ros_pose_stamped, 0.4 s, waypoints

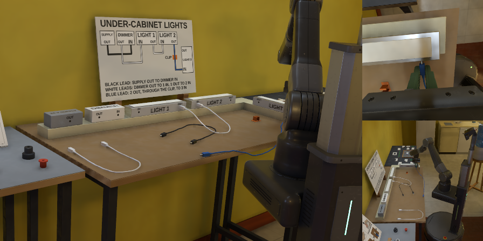R 586 -258 64, 0 0 -100, -88 -47 0, 11. Base. Camera -1132 701 487, 93 -26 -25, -24 -97 8
pose: {position: {x: 0.5864, y: -0.2579, z: 0.0638}, orientation: {x: -0.859, y: 0.512, z: -0.001, w: 0.000}}
gripper: {position: 0.0109}
base: {forward: 0.0000, left: 0.0000, turn_left: 0.000}

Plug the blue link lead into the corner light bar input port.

pose: {position: {x: 0.5934, y: -0.2703, z: 0.0644}, orientation: {x: -0.859, y: 0.512, z: 0.000, w: 0.000}}
gripper: {position: 0.0000}
